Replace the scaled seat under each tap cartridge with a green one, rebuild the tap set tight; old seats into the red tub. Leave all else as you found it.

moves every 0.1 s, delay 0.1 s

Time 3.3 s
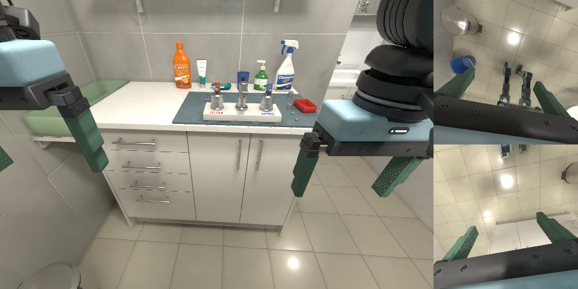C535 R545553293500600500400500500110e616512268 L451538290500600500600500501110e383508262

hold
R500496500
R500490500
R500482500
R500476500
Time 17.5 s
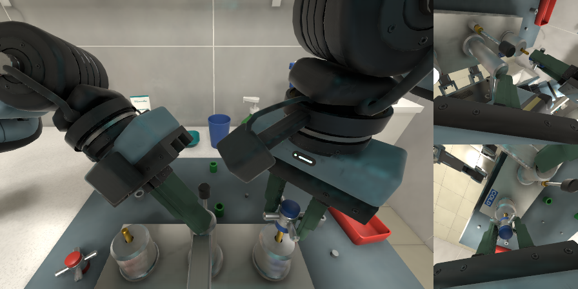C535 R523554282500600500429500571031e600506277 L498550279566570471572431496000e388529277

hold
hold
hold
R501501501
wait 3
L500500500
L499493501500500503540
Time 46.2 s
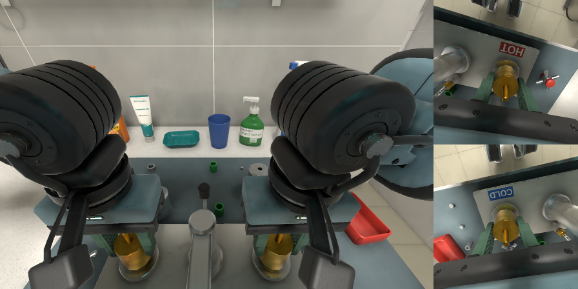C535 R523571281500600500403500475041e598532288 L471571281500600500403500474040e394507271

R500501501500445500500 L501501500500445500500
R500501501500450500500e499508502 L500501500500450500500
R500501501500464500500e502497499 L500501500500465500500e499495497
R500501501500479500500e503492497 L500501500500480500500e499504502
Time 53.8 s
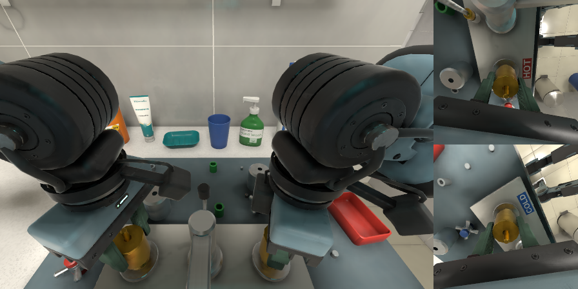C535 R523570282500600500471500404040e598532288 L471570281500600500472500404040e394506270

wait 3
R500491500500508500500 L500491500500507500500e498505502
R500481500500515500500 L500482500500515500500e497508503
R500469499500517500500 L499472500500517500500e498502500
R500461499500518500500e500467490 L498464500500518500500e499500500
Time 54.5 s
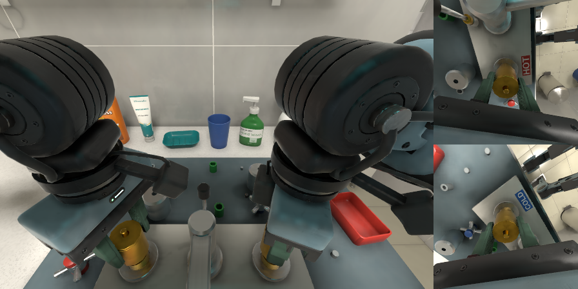C535 R523564282500600500458500409040e597526287 L471564281500600500458500409040e393507270

R502463502500518500500e503463486 L496464503501518500500e499504502
R505472506500517500500e505474487 L491470507500517500500
R510488515499517500500e509492492 L485483514500517500500
R515504523499518500500e513504495 L480497519500518500500
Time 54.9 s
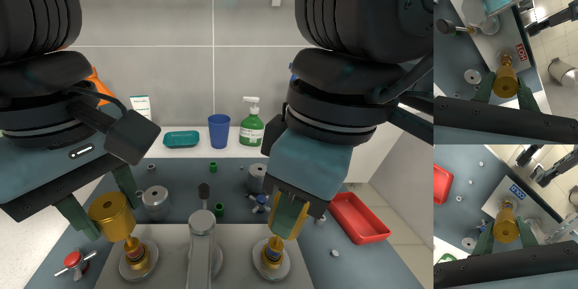C535 R524550284500600500435500424040e599515282 L468550284500600500435500424040e391509270

R519518528500518500500 L476512522500518500500
R520526529501518500500 L475522522500517501500e482518495
R519529528500518500500 L476528520500517501500e483519495
R518530527500517500500 L479530518501518500500e484522496
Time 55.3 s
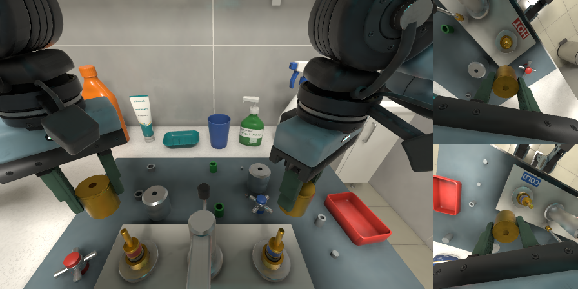C535 R532559296500600500416500445040e607522281 L457556293500600499417500444040e384518268

R517531526500517499500 L481533516501518500500e486524497
R516531525500518500500 L484533514500518500500e490521498
R515528522501518500500 L488531511500518500500
R513525518501517500500 L492528508501517500500
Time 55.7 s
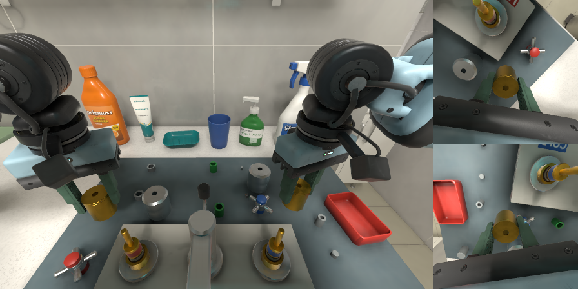C535 R540573307500600499405500470040e611530280 L449571300500600499405500468040e379528267

R509521513500515500500 L495525504500515500500
R506518509500513500500 L497520501500513500500
R503515505 L499515500
R501511501501502500500 L500511500500502500500
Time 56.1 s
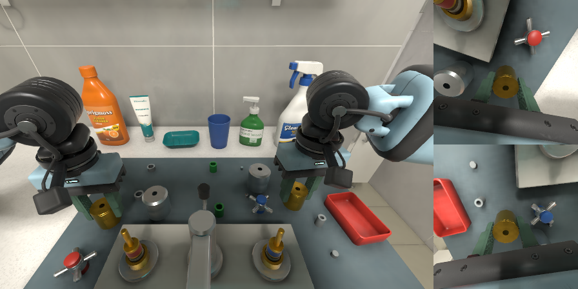C535 R543582312500600500400500490040e613534280 L447581301500600500401500489040e377533267

R500505499 L500506500
R500501499500500500500
hold
hold
R500502500499500500511 L501501500501500500511
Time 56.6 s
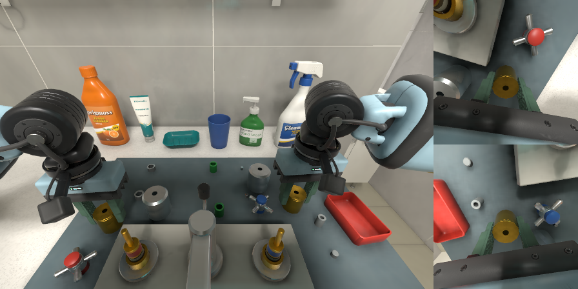C535 R543584313500600501400500491040e613534280 L447583301500600499401500490040e377534268

hold
L500500500500500500500
hold
R500494500 L500494500
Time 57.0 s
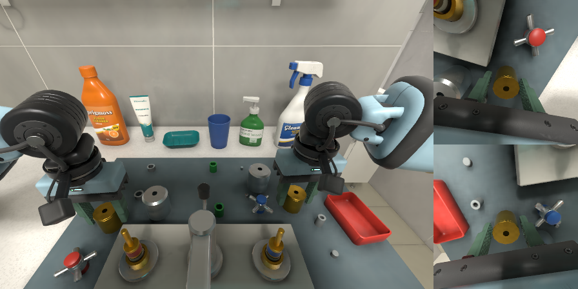C535 R543584312500600500400500491051e613535280 L447583301500600500401500490051e377534267

R500485501 L500484500
R500480504500503500500 L501473500500504500500
R501482507500508500500e496488500 L504466499500510500500e505484501
R502487509500513500500 L509464497500515500500e509481503
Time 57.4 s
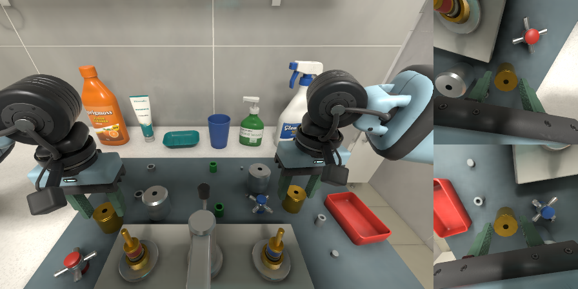C535 R544578314500600500400500495051e612531280 L448575301500600500400500494051e378529268

R502491508500516500500 L515466496500517500500
R501492508500517500493 L521470495500518500464
R501492508500518500500 L526473493500518500500
R501493508500518500500 L529477492500518500500
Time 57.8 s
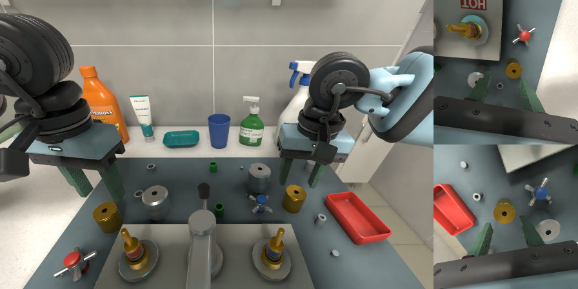C535 R544573317500600500402500519044e610529280 L455560299500600500402500521040e386522272

R501493508500517500500 L531480492500518500500
R501493507500517500500 L533483492500518500500
R501494507500517500500 L535486491500518500500
R501495507500517500500e497493500 L535488491500518500500e531487512
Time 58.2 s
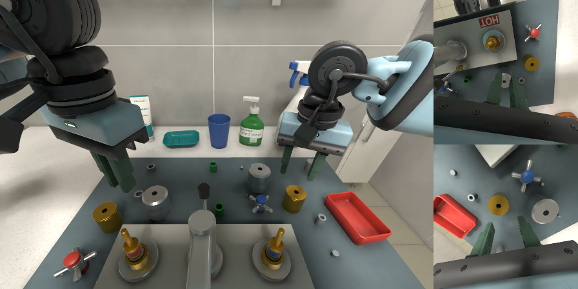C535 R545570321500600500411500545044e609527281 L469552296500600500412500547015e398516279

R501495507500517500500 L536490490500518500500
R501495506500517500500 L536492490500518500500
R501496506500517500500 L537493491500518500500
R501496506500517500500 L537495491500518500500
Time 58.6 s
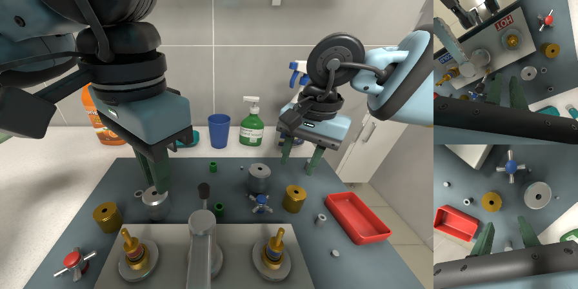C535 R545568324500600500425500566044e607525281 L485547291500600500428500569015e413512284

R501496504500517500500 L537497490500518500500
R500497503500517500500 L537498490500518500500
R500497504500518500500 L537500491500518499500
R501498503500517500500 L537503491500518499500
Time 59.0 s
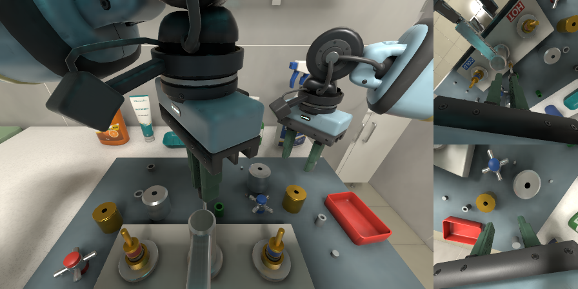C535 R545566326500600500446500584044e606524281 L502546287499600500450500587015e429511287

R500499502500517500500 L537506491500518500500e535500502
R500499502500513500500 L535509491500518500500
R500499501500506500500 L531513492500518500500
L523516494500518500500
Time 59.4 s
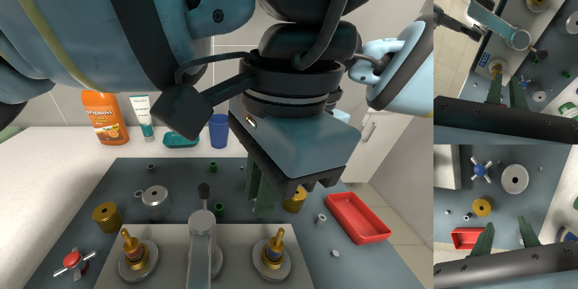C535 R545566327500600500465500594044e606523281 L518549283500600500476500597015e444513288

L513516497500518499500
L505512499500514499500
hold
hold
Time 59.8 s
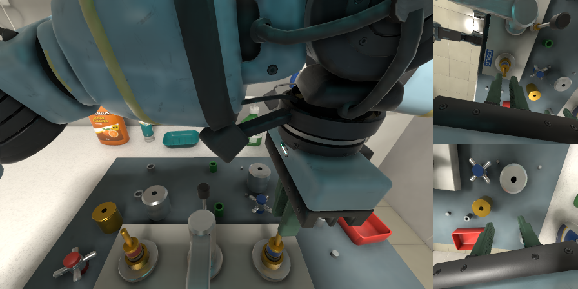C535 R545566327500600500465500594044e606523281 L523555282500600500499500600015e447516289

hold
L501510499
L501520498
L501523499
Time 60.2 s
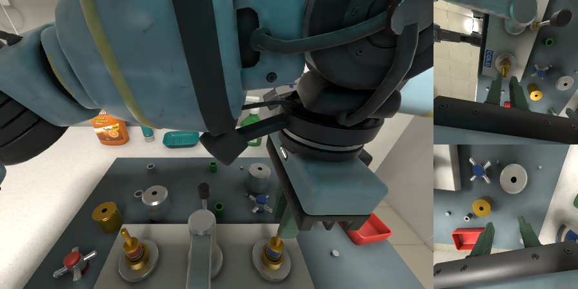C535 R545566327500600500465500594044e606523281 L523558281500600500499500600015e447519290

L500519500
L500515500
L500510500
hold
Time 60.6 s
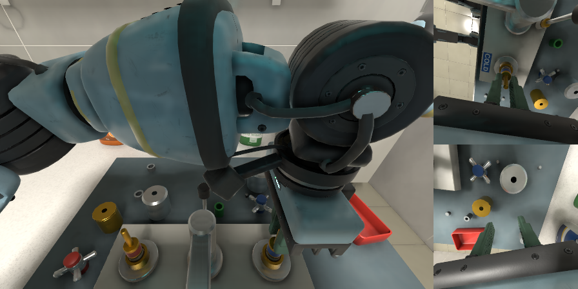C535 R545566327500600500465500594044e606523281 L523566281500600500499500600015e447522292

L500501500
L500500500500500500485
hold
hold
